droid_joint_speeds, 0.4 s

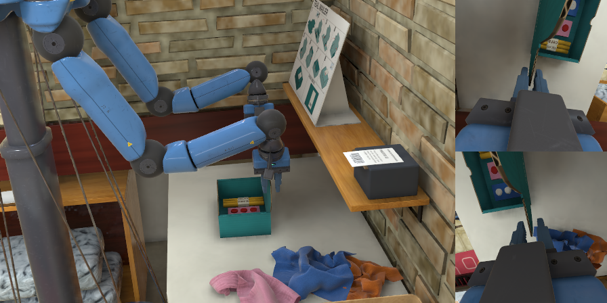R joints -2 22 87 19 -107 -83, 565 -131 183, 0 31 -95, 100 1 1, 24. L joints 4 22 87 19 -109 -87, 562 181 182, 0 -31 -95, -100 -1 0, 14. Torso joints 745. Base. Camera 445 -1567 946, 0 91 -41, 100 -3 -6

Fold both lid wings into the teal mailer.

[0.00, 0.01, -0.01, 0.00, 0.00, 0.00, 1.00, 0.00, 0.01, -0.01, 0.00, 0.00, 0.00, 1.00, 0.000, 0.000, 0.000, 0.000]
